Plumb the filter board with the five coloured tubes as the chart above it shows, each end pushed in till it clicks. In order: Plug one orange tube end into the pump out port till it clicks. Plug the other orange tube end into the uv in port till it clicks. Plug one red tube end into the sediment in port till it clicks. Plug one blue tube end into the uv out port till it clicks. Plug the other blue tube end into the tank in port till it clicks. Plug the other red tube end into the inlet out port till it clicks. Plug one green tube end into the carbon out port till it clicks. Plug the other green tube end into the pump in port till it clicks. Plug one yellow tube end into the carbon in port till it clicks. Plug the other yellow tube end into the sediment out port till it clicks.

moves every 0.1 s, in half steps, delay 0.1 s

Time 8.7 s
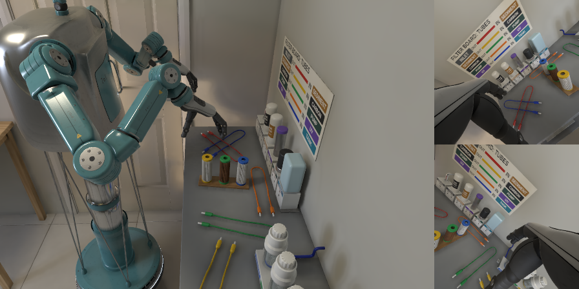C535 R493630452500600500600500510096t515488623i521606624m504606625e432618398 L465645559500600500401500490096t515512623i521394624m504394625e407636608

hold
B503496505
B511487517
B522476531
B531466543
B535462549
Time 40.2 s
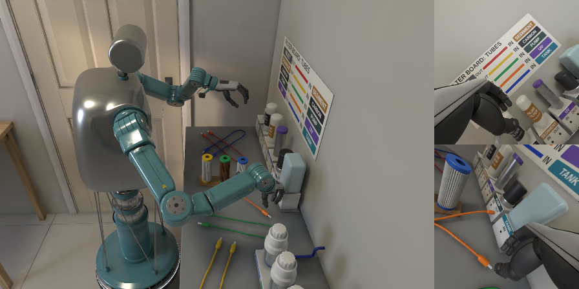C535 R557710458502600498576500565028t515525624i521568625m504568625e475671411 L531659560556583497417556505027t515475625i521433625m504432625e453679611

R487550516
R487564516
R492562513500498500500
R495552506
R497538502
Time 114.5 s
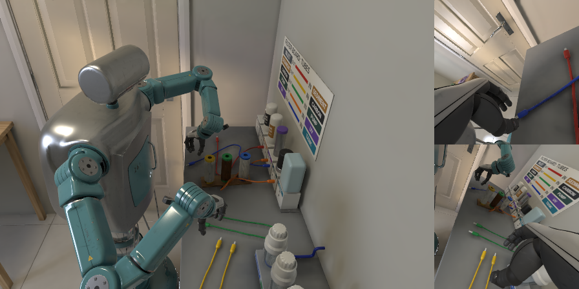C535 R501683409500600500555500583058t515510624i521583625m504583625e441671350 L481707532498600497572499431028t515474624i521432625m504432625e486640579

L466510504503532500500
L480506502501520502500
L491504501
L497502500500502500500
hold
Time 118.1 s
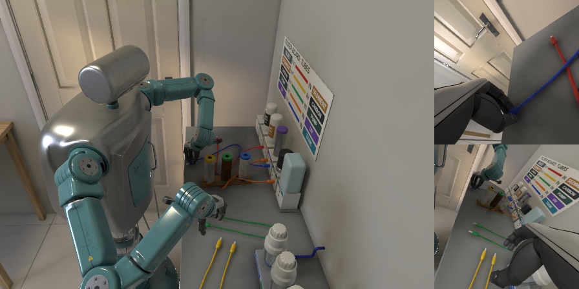C535 R501683409500600500555500583058t515510624i521583625m504583625e441671350 L478722535498600498562500422008t515466624i522444625m506443625e487648578

L529400489498464501500
L545394481498452501500
L560396475498446501500
L571402470498442501500e508456490
L576414459497440502500e519462475
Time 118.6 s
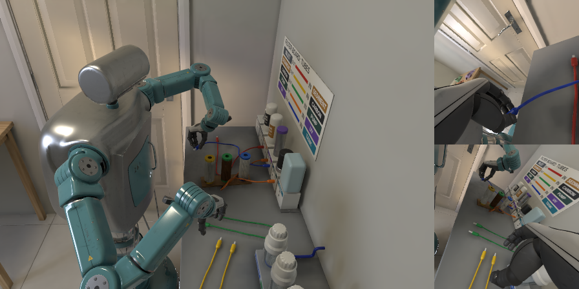C535 R501683409500600500555500583058t515510624i521583625m504583625e441671350 L488694530498600496587500451008t515466624i522444625m506443625e485635580

L574428448498440501500t506463481e523466470
L568456433498438501500
L560480419497436500500
L555494411497436500500
L553500409497436500500
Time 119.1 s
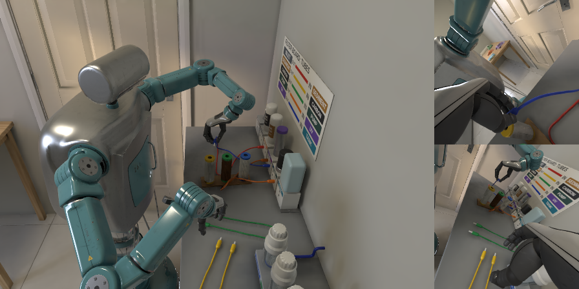C535 R501683409500600500555500583058t515510624i521583625m504583625e441671350 L505681516500600494600500499008t515466624i522444625m506443625e491630572

L554502406496436498500e523494460
L555502408498436497500
L555504411498436497500
L552512415498436497500
L557530431498436497500
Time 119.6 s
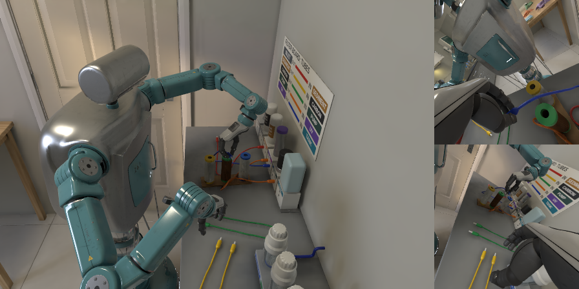C535 R501683409500600500555500583058t515510624i521583625m504583625e441671350 L520682490505600493581500559008t515466624i522444625m506443625e498630559

L559550449498436497500e509514484
L563570468498436497500t507463481i497525487m499515493e504520495
L564580480498436497500e503526498
L565586484499436496500e502528496
L565588484499436496500e505528487
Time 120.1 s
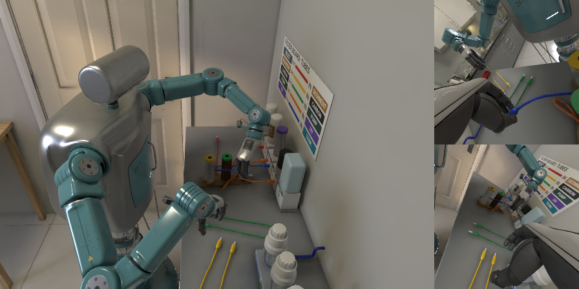C535 R501683409500600500555500583058t515510624i521583625m504583625e442671350 L536696479509600496536500593008t516466624i521444625m505444625e500636556

L565588484499440496500e508528477
L565584489499448496500e511532468
L564570494499468496500e509538464
L559550500500486497500
L548530503
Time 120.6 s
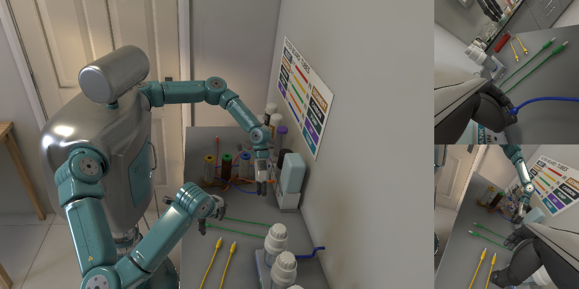C535 R501683409500600500555500583058t515510624i521583625m504583625e442671350 L552714476512599500496500600008t516466624i521444625m505444625e502642549

L536514502
L521504502
L508502501
L503500500
hold
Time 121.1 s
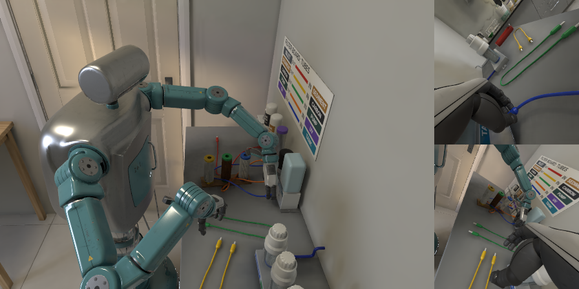C535 R501683409500600500555500583058t515510624i521583625m504583625e442671350 L560718477512599501494500600008t516466624i521444625m505444625e503648543

hold
L506500498500500497500
L513502498
L513502498499502498500
L512500499
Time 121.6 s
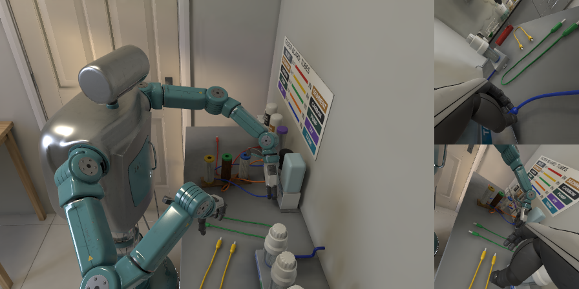C535 R501683409500600500555500583058t515510624i521583625m504583625e441671350 L561719476514599501494500600008t516466624i521444625m505444625e503649541

L511496502499500498500
L512494504500498497500
hold
hold
Lt504463481m500512493
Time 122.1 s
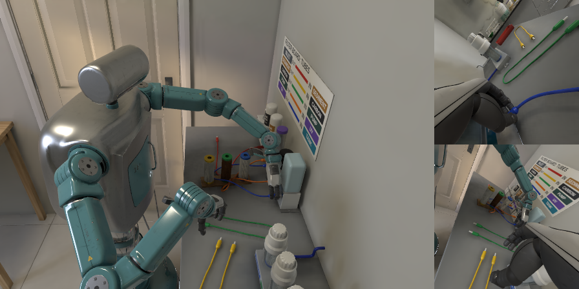C535 R501683409500600500555500583058t515510624i521583625m504583625e441671350 L563718476514599501495500600007t517466624i522444625m505444625e503649540

hold
hold
L511498505501500494500
L513496505501500492500
L516496506500500490500
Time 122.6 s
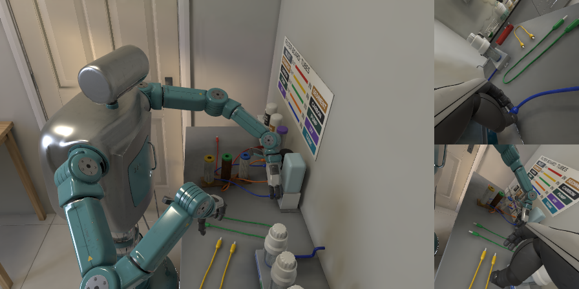C535 R501683409500600500555500583058t515510624i521583625m504583625e441671350 L563718476516599501495500600007t518466624i522443625m503445624e503649540

L519498506500498490500
L516500506t500464481m501510496
hold
L509500506
hold
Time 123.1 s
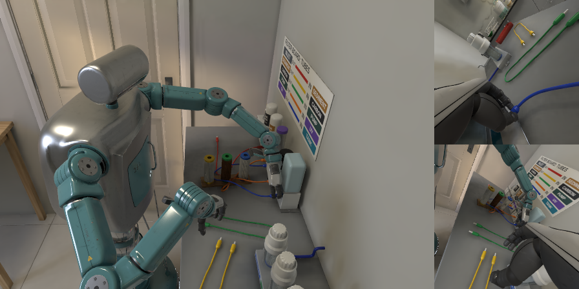C535 R500683409500600500555500583058t515510624i521583625m504583625e441671350 L565717477520598501495500600006t519465623i521443625m503446624e503649541

hold
L502502503500500500500t499481493i499514495m501505498
L498504501t500501500i500501500m500501500
L498504501i500499500m500499500
L496504501501498502500t500501500i500499500m500498500
L487506502501498504500t500500499i500498500m500497500
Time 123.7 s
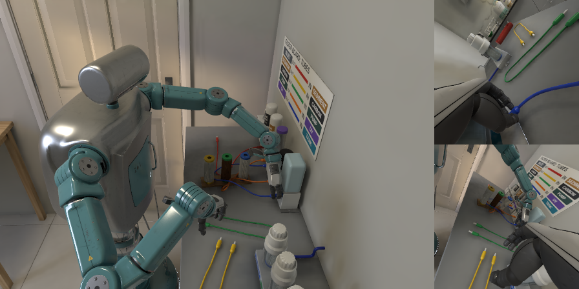C535 R501683409500600500555500583058t515510624i521583625m504583625e442671350 L565717477520598501495500600010t519468624i522441626m503444625e503648542

L476508500499500508500t500501500i500497500m500497500
L471508501500500510500t499505500i499494499m500492500
L473508499500498510500t497505501m501492500e499492508
L483504500t497502500m501495500
hold
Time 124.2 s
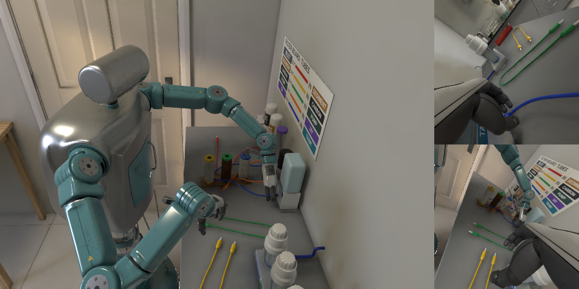C535 R501683409500600500555500583058t515510624i521583625m504583625e441671350 L558719477513599501494500600023t517472624i521435625m504434625e503647544

Lt499499500
Lt499497500i500501500m500502500
Lt499496500i500503500m500504500
Lt499496500m500504500
Lt500497500i500503500m500504500
Lt500497500i500504500m500504500
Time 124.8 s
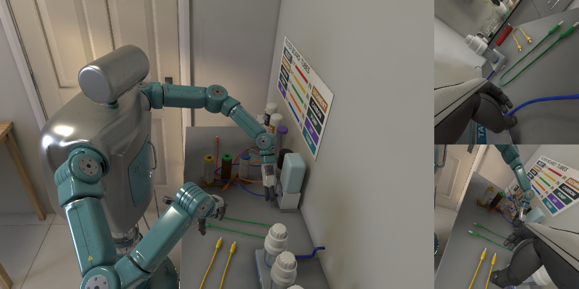C535 R501683409500600500555500583058t515510624i521583625m504583625e441671350 L558719477513599501494500600015t515468624i521437625m504438625e503647544

Lt500497500m500504500
Lt500497500i500504500m500504500
Lt500496500i500504500m500499500
Lt500496500i500504500m500499500
Lt500495500i500504500
